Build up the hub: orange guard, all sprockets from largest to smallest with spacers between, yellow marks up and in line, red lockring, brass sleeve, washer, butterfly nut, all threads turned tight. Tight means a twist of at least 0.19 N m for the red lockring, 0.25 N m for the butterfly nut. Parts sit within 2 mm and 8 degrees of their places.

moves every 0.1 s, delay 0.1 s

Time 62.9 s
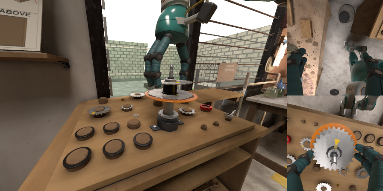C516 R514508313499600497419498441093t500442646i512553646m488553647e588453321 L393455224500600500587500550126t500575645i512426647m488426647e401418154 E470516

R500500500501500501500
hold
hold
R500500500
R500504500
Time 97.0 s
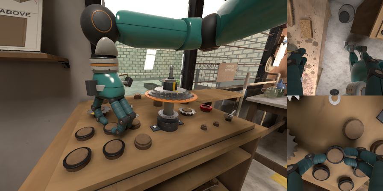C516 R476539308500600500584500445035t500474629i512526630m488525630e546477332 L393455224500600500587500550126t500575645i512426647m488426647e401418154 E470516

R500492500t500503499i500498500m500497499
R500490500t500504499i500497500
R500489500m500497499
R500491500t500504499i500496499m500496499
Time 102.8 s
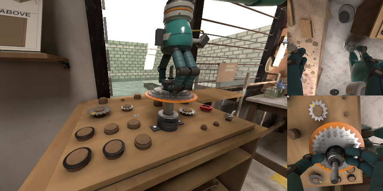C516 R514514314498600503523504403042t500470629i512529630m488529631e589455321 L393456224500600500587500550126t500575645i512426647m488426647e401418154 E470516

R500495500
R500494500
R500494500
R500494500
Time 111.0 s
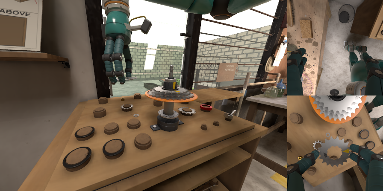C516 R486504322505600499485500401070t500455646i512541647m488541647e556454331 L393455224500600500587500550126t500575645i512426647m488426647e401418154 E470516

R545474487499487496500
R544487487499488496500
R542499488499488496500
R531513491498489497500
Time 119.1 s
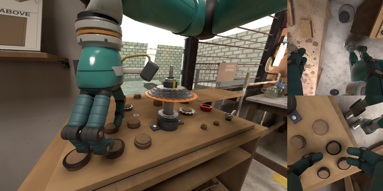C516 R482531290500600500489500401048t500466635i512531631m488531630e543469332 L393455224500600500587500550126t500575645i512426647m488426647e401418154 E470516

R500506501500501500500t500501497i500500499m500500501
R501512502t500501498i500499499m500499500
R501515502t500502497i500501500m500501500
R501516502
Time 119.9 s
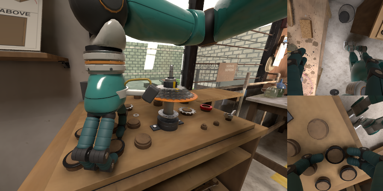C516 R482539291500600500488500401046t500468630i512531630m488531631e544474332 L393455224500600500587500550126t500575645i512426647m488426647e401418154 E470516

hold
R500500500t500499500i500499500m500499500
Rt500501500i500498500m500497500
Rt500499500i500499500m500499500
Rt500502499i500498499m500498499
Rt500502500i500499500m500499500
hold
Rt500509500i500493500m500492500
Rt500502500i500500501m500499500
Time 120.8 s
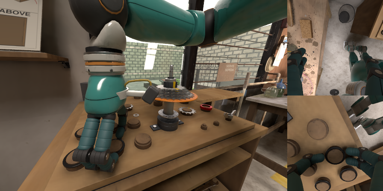C516 R482540291500600500488500401042t500470630i512529630m488529630e544474332 L393455224500600500587500550126t500575645i512426647m488426647e401418154 E470516

Rt500502499i500498500m500498500
Rt500501498m500499499
Rt500503499i500498499m500498499
Ri500498499m500497499
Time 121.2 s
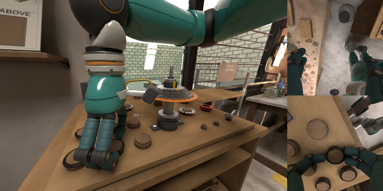C516 R482540291500600500488500401036t500473629i512526630m488526630e544474332 L393455224500600500587500550126t500575645i512426647m488426647e401418154 E470516

hold
R500498500
R500496500i500498500
R500493500
R500490500500501500500t500503499i500498500m500497499
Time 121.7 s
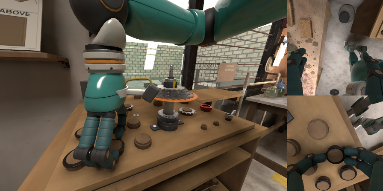C516 R482539291500600500488500401035t500474629i512526630m488526630e544474332 L393455224500600500587500550126t500575645i512426647m488426647e401418154 E470516

R500489500t500504499i500497499m500496499
R500491500t500505498
R499493500i500496499m500496499
R499495500t500506498i500495499m500495499
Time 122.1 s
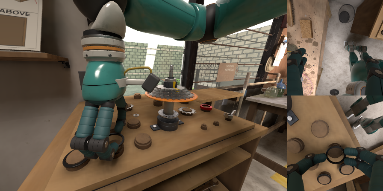C516 R482535291500600500487500401035t500474629i512525630m488525630e544472332 L393455224500600500587500550126t500575645i512426647m488426647e401418154 E470516

R500498500
Rt500507497i500495498m500494498
hold
hold
R505491504500500499500
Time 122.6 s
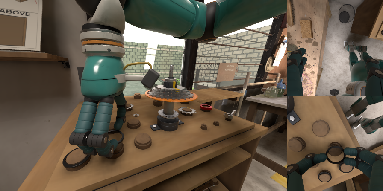C516 R482533291500600500487500401034t500474630i512525631m488525630e544471332 L393455224500600500587500550126t500575645i512426647m488426647e401418154 E470516

R511480509500500498500e513482500
R518466514500500497500
R524456518500500496500
R529450521500500495500
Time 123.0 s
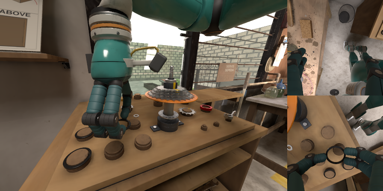C516 R487525294503600500487501401034t500474630i512525630m488525630e549465332 L393456224500600500587500550126t500575645i512426647m488426647e401418153 E470516

R531446523500500494500
R532447524500500494500
R534452525500500494500
R534469524500500495500
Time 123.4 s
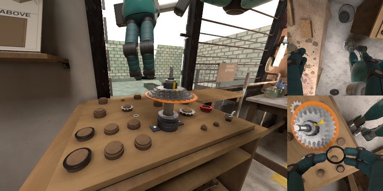C516 R500503304510600500487501401034t500474630i512525630m488525630e564452329 L393456224500600500587500550126t500575645i512426647m488426647e400418153 E470516

R531489523501500495500
R523510517501500495500e520501494
R513525510500500496500
R505529504500499497500
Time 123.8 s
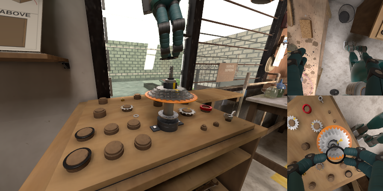C516 R513497313516599500487503401034t500474630i512525630m488525630e576449325 L393456224500600500587500550126t500575645i512426647m488426647e400418154 E470516

R502525501
R500515500500500499500
hold
hold
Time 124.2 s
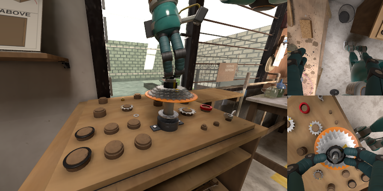C516 R515507314519598500488503401034t500474630i512525630m488525630e577453326 L393455224500600500587500550126t500575645i512426647m488426647e401418154 E470516

hold
R500501500501500500500
R499503500
R499504500
R499504500
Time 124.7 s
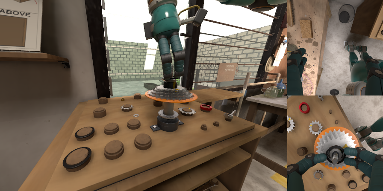C516 R515507314520598501488504401034t500474630i512525630m488525630e576453327 L393455224500600500587500550126t500575645i512426647m488426647e401418154 E470516

R500503500
R500502500
R500502500
R501501500
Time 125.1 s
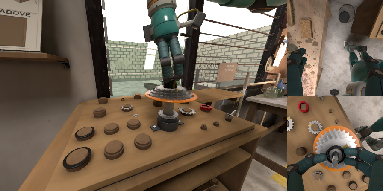C516 R514509314520598501488503401034t500474630i512525630m488525630e576454327 L393455224500600500587500550126t500575645i512426647m488426647e401418154 E470516

R502501499501500501500
R502501499501500504500
R501501500501500507500
R501502501501500508500
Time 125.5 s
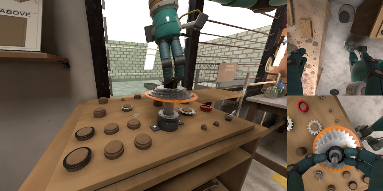C516 R515509314518598502488504401034t500474630i512525630m488525630e578454326 L393455224500600500587500550126t500575645i512426647m488426647e401418154 E470516

R501502500501500507500
R500502500500500505500
R500503500500500504500
R499504500
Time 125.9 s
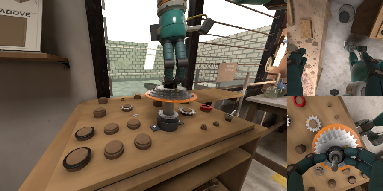C516 R515510314507600503487504401034t500474630i512525630m488525630e584453323 L393455224500600500587500550126t500575645i512426647m488426647e400418154 E470516

R500505500
R500505500
R500504500t500505498i500497499m500497499
R500503500t500501500i500499500m500499500
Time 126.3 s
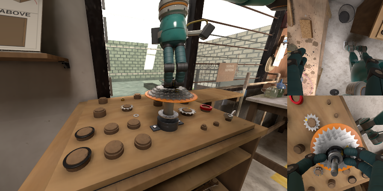C516 R515512314505600503487504401034t500474630i512525630m488525630e585454323 L393455224500600500587500550126t500575645i512426647m488426647e401418154 E470516

R500501500t500499500i500501500m500501500
Rt500497500i500503500m500503500
Rt500496500i500504500m500504500
Rt500497500
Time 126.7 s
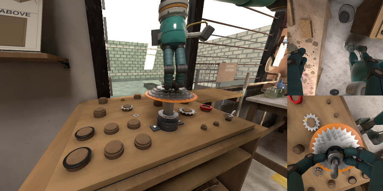C516 R515513314505600503487504401036t500473630i512526631m488526630e585454323 L393455224500600500587500550126t500575645i512426647m488426647e401418154 E470516

hold
hold
R500499500
R500497500
R500495500
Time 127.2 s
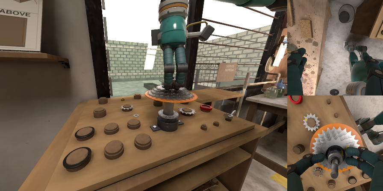C516 R515513314505600503487504401042t500470630i512529631m488529630e585454323 L393455224500600500587500550126t500575645i512426647m488426647e401418154 E470516

R500494500
R500494500
R500494500
R500495500
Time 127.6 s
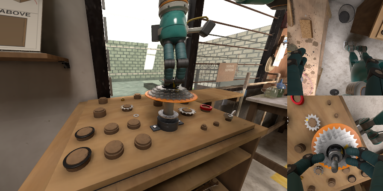C516 R515510314505600503487504401042t500470630i512529631m488529630e585454323 L393455224500600500587500550126t500575645i512426647m488426647e401418154 E470516

R500495500
R500495500
hold
hold
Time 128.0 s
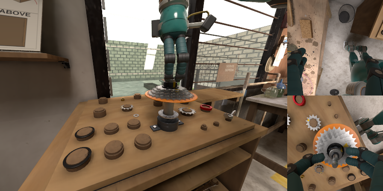C516 R515508314505600503487504401042t500470630i512529631m488529630e585453323 L393455224500600500587500550126t500575645i512426647m488426647e401418154 E470516

hold
R500492500
R500486500
R500489500
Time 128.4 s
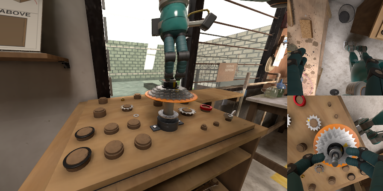C516 R515507314505600503487504401042t500470630i512529631m488529630e585452323 L393455224500600500587500550126t500575645i512426647m488426647e401418154 E470516

R500496500
hold
hold
Rm500500501
Rt500495506i500505506m500505506
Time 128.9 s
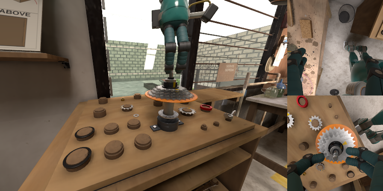C516 R515504314505600503487504401042t500470630i512529631m488529630e585451322 L393455224500600500587500550126t500575645i512426647m488426647e401418154 E470516

Rt500484513i500519514m500519514
Rt500471515i500534515m500534515
Rt500466510i500537509m500537509
Ri500524502m500524502
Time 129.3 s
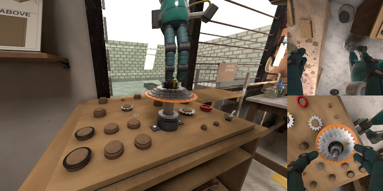C516 R515504314505600503487504401093t500447645i512557646m488557647e585451322 L393455224500600500587500550126t500575645i512426647m488426647e401418154 E470516

Rt500485499i500511499m500511499
Rt500493498
Ri500501500
R501499501t500503500i500495500m500495500
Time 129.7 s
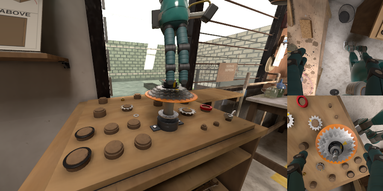C516 R515504314505600503487504401126t500426646i512574646m488574646e585451322 L393455224500600500587500550126t500575645i512426647m488426647e401418154 E470516

R504493506t500512500i500488500m500488500
R508486512500499500500t500512500i500488500m500488500
R512477520499499500500t500510500i500489500m500489500
R516472525499499501500t500506500i500489500m500489500
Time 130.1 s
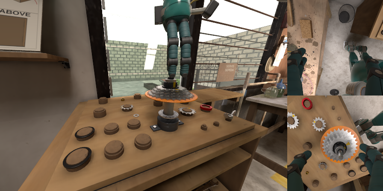C516 R517500317505600503488503401107t500438646i512561647m488561647e587450321 L393455224500600500587500550126t500575645i512426647m488426647e401418154 E470516

R517479525499499501500t500505500i500489500m500488500
R516491524t500505500i500489500m500489500e513495490
R516508526499499500500t500506500i500496500m500495500
R518523530499499501500t500507499i500495500m500496500
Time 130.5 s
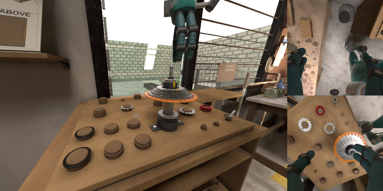C516 R524493328504600501489501401087t500445646i512549647m488548647e593448317 L393455224500600500587500550126t500575645i512426647m488426647e400418154 E470516

R522534535499499501500t500508500
R525539539499499501500t500499500i500496500m500496500
R526541540500498501500t500500499i500499500m500499500
R526540539500498501500t500500499
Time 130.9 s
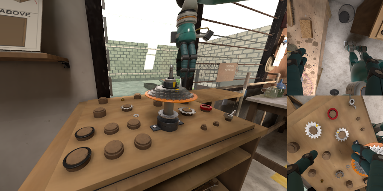C516 R533507343502600498491498400078t500450646i512545647m488545647e599451313 L393455224500600500587500550126t500575645i512426647m488426647e400418154 E470516

R524537537499499501500t500505500i500496500m500497500
R521533533499499501500i500500499m500501500
R517526525t500504500i500498500m500498500
R511517516t500501500i500502500m500501500
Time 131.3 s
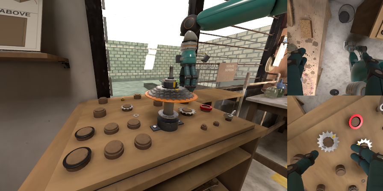C516 R542521357501600496493496400074t500453646i512543647m488544647e600455314 L393455224500600500587500550126t500575645i512426647m488426647e401418154 E470516

R504508507
R501502502
hold
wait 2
R500510500
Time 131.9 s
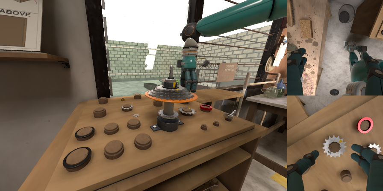C516 R545526361501600497493497400074t500454645i512545647m488544647e600457314 L393455224500600500587500550126t500575645i512426647m488426647e401418154 E470516

R500520500
R500522500
R500517500500500501500e497501502
R500509499e499500501
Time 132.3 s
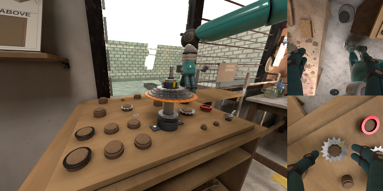C516 R545532361501600497493497400074t500454645i512545647m488544647e599459315 L393455224500600500587500550126t500575645i512426647m488426647e401418154 E470516

hold
hold
R500500500
hold
hold
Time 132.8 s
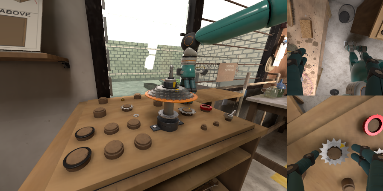C516 R545534361500600497493497400074t500454645i512545647m488544647e599459315 L393455224500600500587500550126t500575645i512426647m488426647e401418154 E470516

R500500501t500504500i500496500m500496500
Rt500505500i500495500m500495500
Rt500505500i500495500m500495500
Rt500505500i500495500m500495500
Rt500505500i500495500m500495500
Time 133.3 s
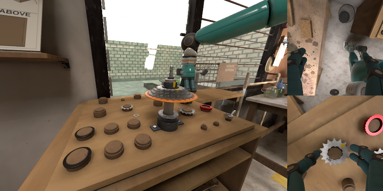C516 R545534361500600497493497400067t500458645i512541647m488541647e599459315 L393455224500600500587500550126t500575645i512426647m488426647e401418154 E470516

Rt500502500i500499500m500498500
Rt500504500i500498500m500497500
hold
Rt500505499i500497499m500496499
R500499500
R500498500
hold
